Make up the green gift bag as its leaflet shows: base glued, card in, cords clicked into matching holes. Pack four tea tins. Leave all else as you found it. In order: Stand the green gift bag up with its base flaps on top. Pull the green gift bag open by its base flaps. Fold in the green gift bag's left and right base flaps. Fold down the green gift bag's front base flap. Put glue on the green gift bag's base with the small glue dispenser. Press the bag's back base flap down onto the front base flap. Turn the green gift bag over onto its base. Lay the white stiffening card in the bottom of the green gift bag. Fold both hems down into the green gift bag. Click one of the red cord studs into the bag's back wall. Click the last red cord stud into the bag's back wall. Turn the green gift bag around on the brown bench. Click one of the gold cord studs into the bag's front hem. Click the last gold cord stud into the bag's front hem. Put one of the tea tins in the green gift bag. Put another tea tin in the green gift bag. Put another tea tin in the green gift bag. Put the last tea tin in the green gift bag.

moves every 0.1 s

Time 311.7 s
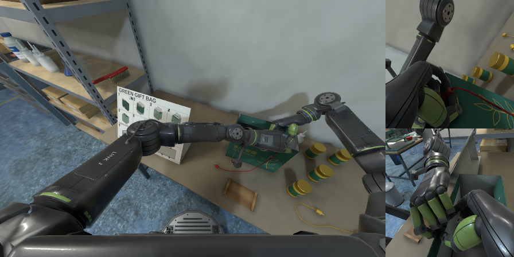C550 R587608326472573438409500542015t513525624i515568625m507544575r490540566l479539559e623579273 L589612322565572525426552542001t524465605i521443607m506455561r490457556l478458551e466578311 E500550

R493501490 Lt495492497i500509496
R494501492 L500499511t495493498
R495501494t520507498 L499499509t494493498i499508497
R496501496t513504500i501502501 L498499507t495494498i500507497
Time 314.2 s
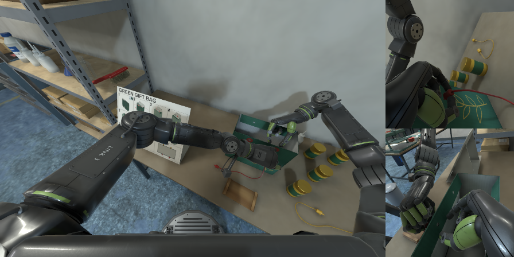C550 R588608328472572436408500540015t515526624i515568626m506544574r490540566l479540560e621580277 L580624313557578526426535557002t519466606i519442609m506456566r490459559l479459553e464572314 E500550

L493520502509510511500e508516493
L493521502509510511500e510513493
L494520502509509511500e512511493
L494521502508508511500e513510493
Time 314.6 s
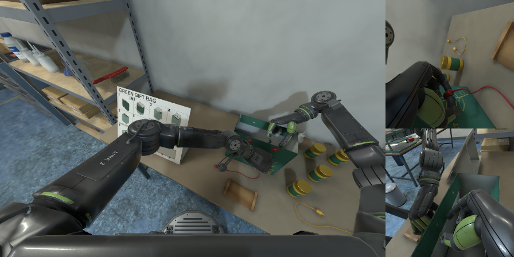C550 R588608328472572436408500540015t515526624i515568626m506544574r490540566l479540560e621580277 L577634314547583530431514572002t519466606i519442609m506456566r490459559l479459553e467578311 E500550

L494522501507508509500e512511492
L495523500506507507500e511515490
L497525500504503504500e509522486
L498525499e507527484
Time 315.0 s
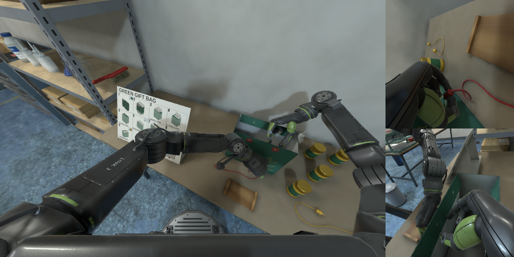C550 R588608328472572436408500540015t515526624i515568626m506544574r490540566l479540560e621580277 L575646315541585533438500578002t519466606i519442609m506456566r490459559l479459553e471585306 E500550

L498516499e504518489
L499504499500500500500e503506496
hold
hold
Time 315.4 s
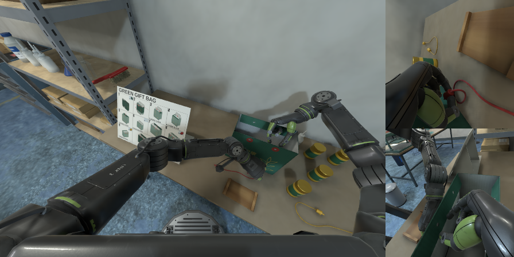C550 R588608328472572436408500540015t515526624i515568626m506544574r490540566l479540560e621580278 L575650315541585533438500578002t519466606i519442609m506456566r490459559l479459553e472590304 E500550

hold
hold
hold
hold
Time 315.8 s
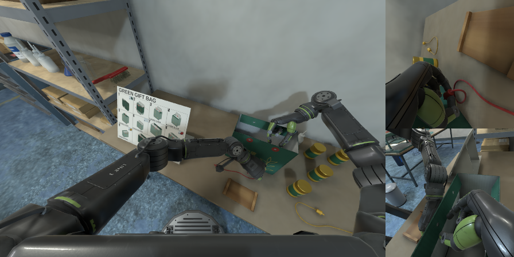C550 R588608328472572436408500540015t515526624i515568626m506544574r490540566l479540560e621580277 L575650315541585533438500578002t519466606i519442609m506456566r490459559l479459553e472590304 E500550

hold
hold
hold
hold
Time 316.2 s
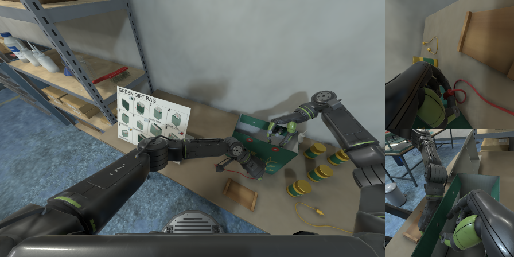C550 R588608328472572436408500540015t515526624i515568626m506544574r490540566l479540560e621580277 L575650315541585533438500578002t519466606i519442609m506456566r490459559l479459553e472590304 E500550

hold
hold
hold
hold
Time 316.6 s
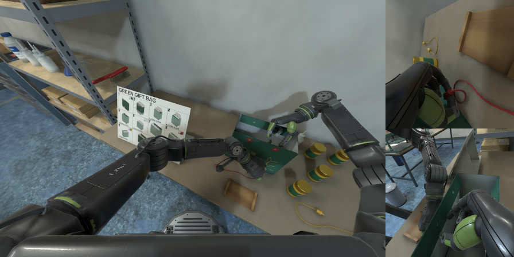C550 R588608328472572436408500540015t515526624i515568626m506544574r490540566l479540560e621580277 L575650315541585533438500578002t519466606i519442609m506456566r490459559l479459553e472590304 E500550

hold
hold
L501483493500501500500e500499500
L503466488500502500500e499493504
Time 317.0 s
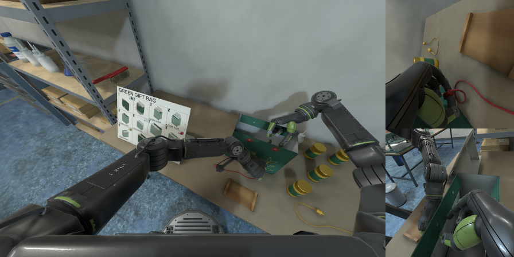C550 R588608328472572436408500540015t515526624i515568626m506544574r490540566l479540560e621580277 L576647314541585532438500579002t519466606i519442609m506456566r490459559l479459553e471590304 E500550

L503460486500502500500
L503461485500502500500
L504463483500503500500
L503468480500504500500
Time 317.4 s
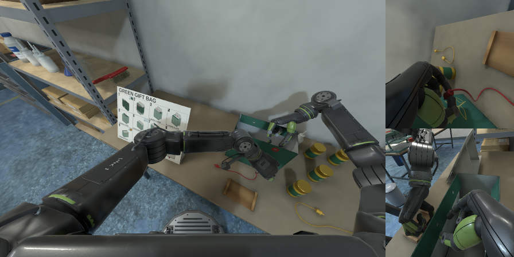C550 R588608328472572436408500540015t515526624i515568626m506544574r490540566l479540560e621580277 L578630308542585531441500581002t519466606i519442609m506456566r490459559l479459553e471583308 E500550

L500486475500505500500
L497505471500507500500
L495518471500507500500e501510495
L496523475500506500500e501518490
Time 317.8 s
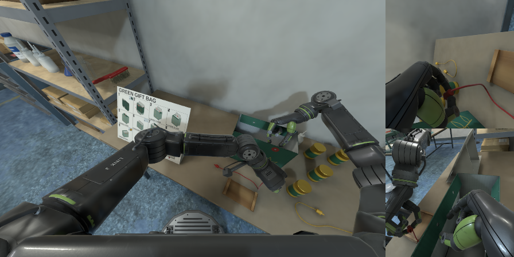C550 R588608328472572436408500540015t515526624i515568626m506544574r490540566l479540560e621580278 L577631296545585527449500586002t519466606i519442609m506456566r490459559l479459553e471584307 E500550

L497526486e502525486
L500527498
L501526509499499500500
L502524515499498499500
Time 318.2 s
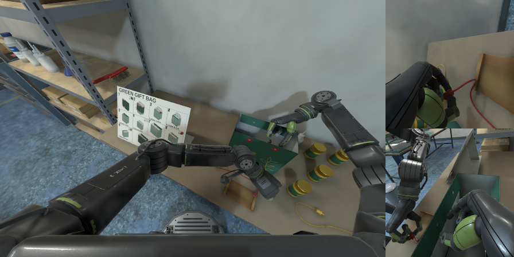C550 R588608328472572436408500540015t515526624i515568626m506544574r490540566l479540560e621580278 L577643295545585526451500587002t519466606i519442609m506456566r490459559l479459553e472593302 E500550

L503519518500496499500
L503515519501496500500
L503512521501495500500
L502510522500495500500
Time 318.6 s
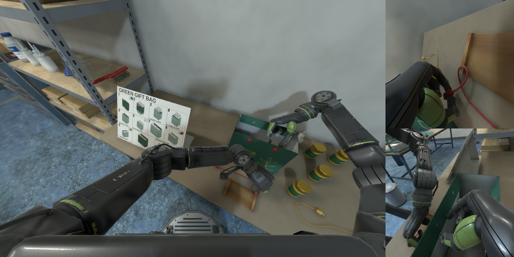C550 R588608328472572436408500540015t515526624i515568626m506544574r490540566l479540560e621580278 L579651304544585528445500584002t519466606i519442609m506456566r490459559l479459553e474595299 E500550

L502508522500495500500
L502507520500495500500
L501504512
L500500503
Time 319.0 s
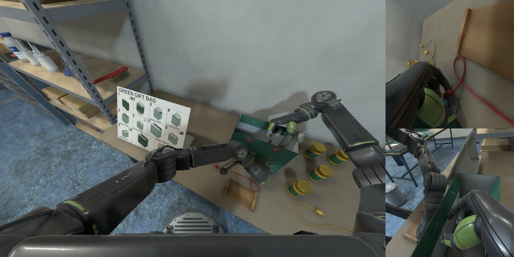C550 R588608328472572436408500540015t515526624i515568626m506544574r490540566l479540560e620580278 L580654312542586530440501580002t519466606i519442609m506456566r490459559l479459553e478596297 E500550

hold
L499498499501499500500
hold
L498499499
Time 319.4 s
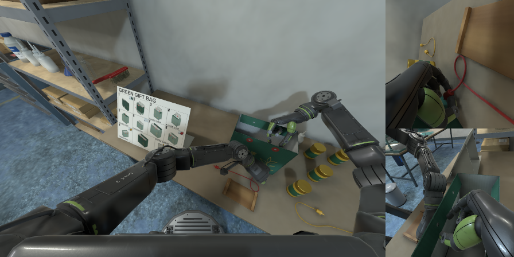C550 R588608328472572436408500540015t515526624i515568626m506544574r490540566l479540560e621580278 L580654312542585532440500580002t519466606i519442609m506456566r490459559l479459553e478595297 E500550

hold
L499499499
hold
hold
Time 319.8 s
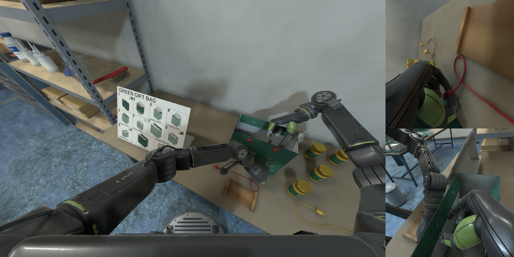C550 R588608328472572436408500540015t515526624i515568626m506544574r490540566l479540560e621580278 L580654312542585532440500580002t519466606i519442609m506456566r490459559l479459553e478596297 E500550

hold
hold
hold
hold
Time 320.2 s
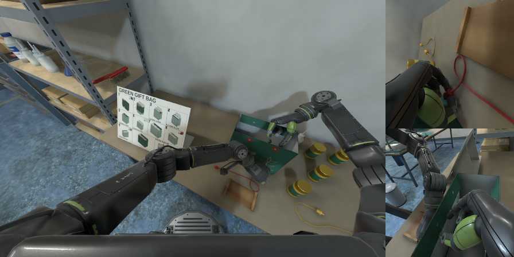C550 R588608328472572436408500540015t515526624i515568626m506544574r490540566l479540560e621580278 L580654312542585531440500580002t519466606i519442609m506456566r490459559l479459553e478596297 E500550

hold
hold
hold
hold
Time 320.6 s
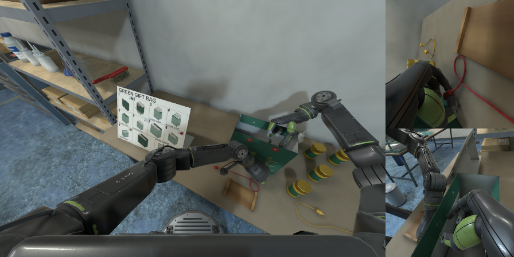C550 R588608328472572436408500540015t515526624i515568626m506544574r490540566l479540560e621580278 L580654312542585531440500580002t519466606i519442609m506456566r490459559l479459553e478596297 E500550

hold
hold
hold
hold
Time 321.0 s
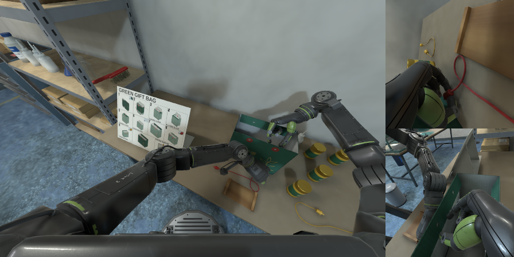C550 R588608328472572436408500540015t515526624i515568626m506544574r490540566l479540560e621580278 L580654312542585532440500580002t519466606i519442609m506456566r490459559l479459553e478596297 E500550

hold
hold
hold
hold
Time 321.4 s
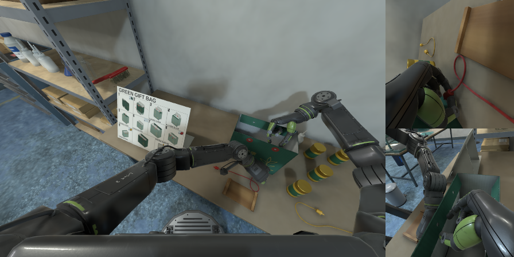C550 R588608328472572436408500540015t515526624i515568626m506544574r490540566l479540560e621580278 L580654312542585532440500580002t519466606i519442609m506456566r490459559l479459553e478596297 E500550

hold
hold
hold
hold
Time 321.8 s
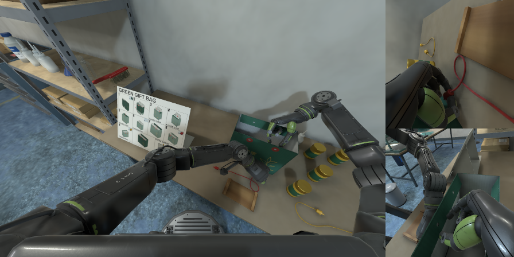C550 R588608328472572436408500540015t515526624i515568626m506544574r490540566l479540560e621580278 L580654312542585531440500580002t519466606i519442609m506456566r490459559l479459553e478596297 E500550

hold
hold
hold
hold
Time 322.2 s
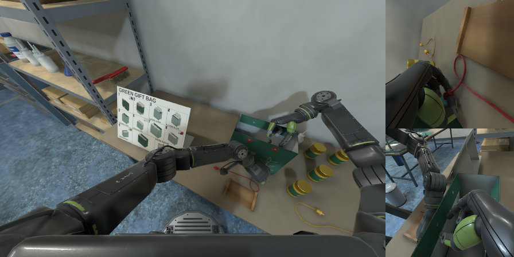C550 R588608328472572436408500540015t515526624i515568626m506544574r490540566l479540560e621580278 L580654312542585531440500580002t519466606i519442609m506456566r490459559l479459553e478596297 E500550

hold
hold
hold
hold
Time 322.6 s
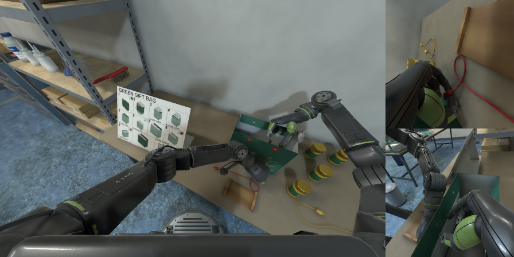C550 R588608328472572436408500540015t515526624i515568626m506544574r490540566l479540560e621580278 L580654312542585532440500580002t519466606i519442609m506456566r490459559l479459553e478596297 E500550

hold
hold
hold
hold
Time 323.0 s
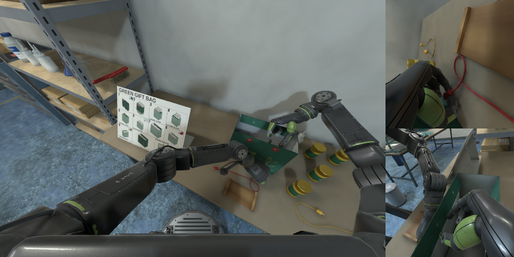C550 R588608328472572436408500540015t515526624i515568626m506544574r490540566l479540560e621580278 L580654312542585532440500580002t519466606i519442609m506456566r490459559l479459553e478596297 E500550

hold
hold
L499501499e503497500
L499503499e504496501
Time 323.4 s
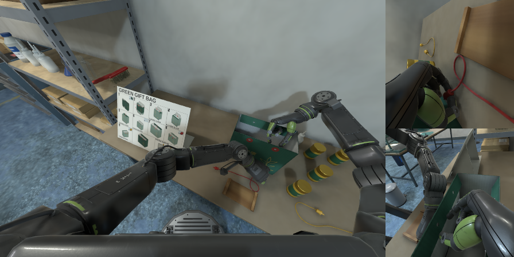C550 R588608328472572436408500540015t515526624i515568626m506544574r490540566l479540560e621580278 L580655312542585531440500580002t519466606i519442609m506456566r490459559l479459553e478595297 E500550

hold
hold
hold
hold
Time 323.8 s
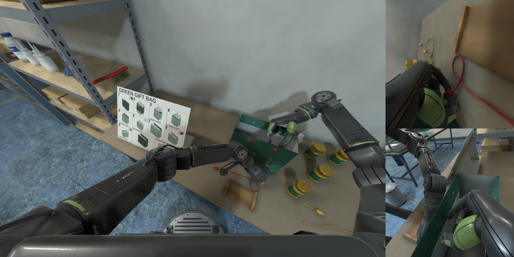C550 R588608328472572436408500540015t515526624i515568626m506544574r490540566l479540560e621580278 L580655312542585531440500580002t519466606i519442609m506456566r490459559l479459553e478595298 E500550

hold
Le503495502
L499499499e503491504
Le503491505
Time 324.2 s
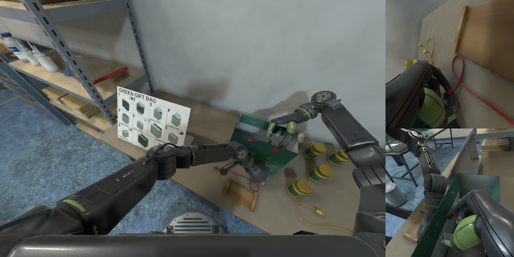C550 R588608328472572436408500540015t515526624i515568626m506544574r490540566l479540560e621580278 L580656312542585532440500580002t519466606i519442609m506456566r490459559l479459553e478593299 E500550

L499501499
L499502499e504497500
L499502498
L499502499
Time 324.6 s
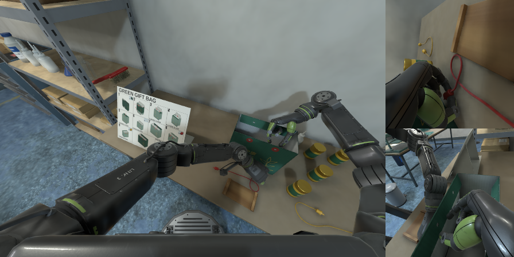C550 R588608328472572436408500540015t515526624i515568626m506544574r490540566l479540560e621580278 L580656312542585532440500580002t519466606i519442608m506456566r490459559l479459553e479591300 E500550

L499503499
L498498499t500497499m500500501
hold
Lm500499500
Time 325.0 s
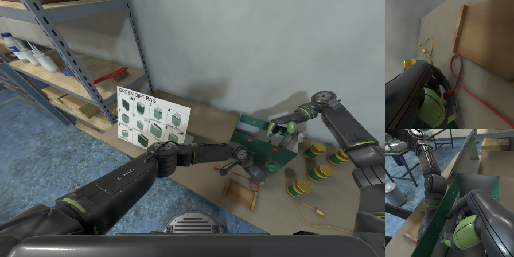C550 R588608328472572436408500540015t515526624i515568626m506544574r490540566l479540560e621580278 L580656313541585531440500580002t520466606i519442608m506456566r490459559l479459553e479591300 E500550

Lr500499499
hold
hold
Lt500498499i500502499
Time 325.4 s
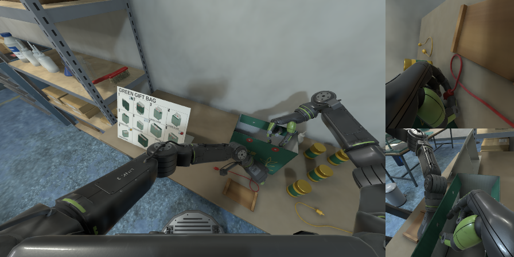C550 R588608328472572436408500540015t515526624i515568626m506544574r490540566l479540560e621580278 L580656312542585531440500580003t520466606i519442608m506455566r490458558l479459553e479591300 E500550

Lt501500500i500501500r500501500
Lt500503501i500498500
Lt500505501i500496500
Lt498509500i499488499m500501502r500500502l500500502
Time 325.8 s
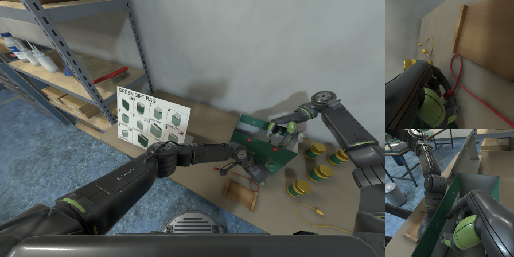C550 R588608328472572436408500540015t515526624i515568626m506544574r490540566l479540560e621580278 L580656312542585531440500580006t520469607i518440609m506455566r490459559l479459553e479591300 E500550

Lt498509500m500501505r500501504l500500503
Lt498507500i499493499m500500506r500501504
Lt498501500i499499500m500500505r500501505l500500503
Lm500500504r500501503
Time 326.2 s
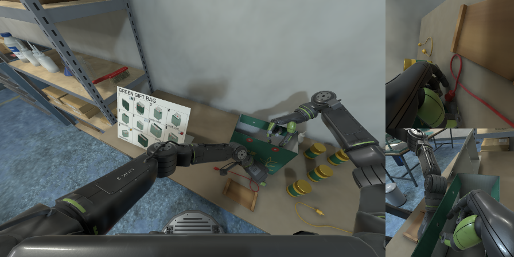C550 R588608328472572436408500540015t515526624i515568626m506544574r490540566l479540560e621580278 L580656312542585532440500580020t517478607i517430608m506456572r491460563l479460556e479591300 E500550

Li500501500
Lt500499500r500500501l500501501
Ll500501502
hold
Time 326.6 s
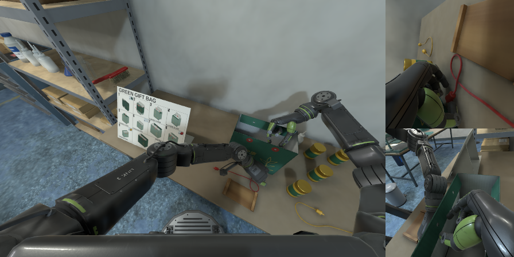C550 R588608328472572436408500540015t515526624i515568626m506544574r490540566l479540560e621580278 L580656312542585531440500580017t517476607i517431608m506456574r491460565l478460559e479591300 E500550

hold
hold
L497499498504499495500
L496499498508497491500e480515499
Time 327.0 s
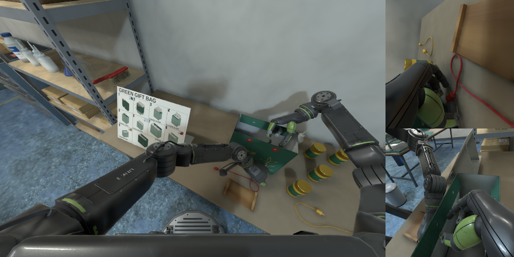C550 R588608328472572436408500540015t515526624i515568626m506544574r490540566l479540560e620580278 L580656312544583534439500579017t517476607i517431608m506456574r491460565l478461560e477592300 E500550

L494498499508495490500e478520495
L495497498508495489500e480519493
L495498498509496489500e481520490
L496499498508496490500e484521488
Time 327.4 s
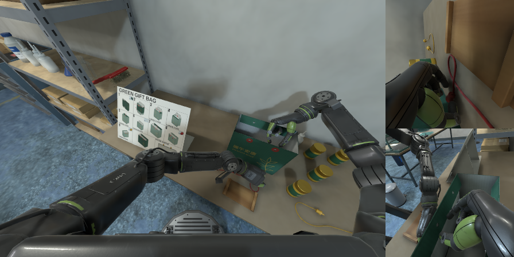C550 R588608328472572436408500540015t515526624i515568626m506544574r490540566l479540560e621580278 L578656313553570547434500575017t517476607i517431608m506456574r491460565l478461560e467601298 E500550

L497498498505497494500e491513491
hold
hold
hold
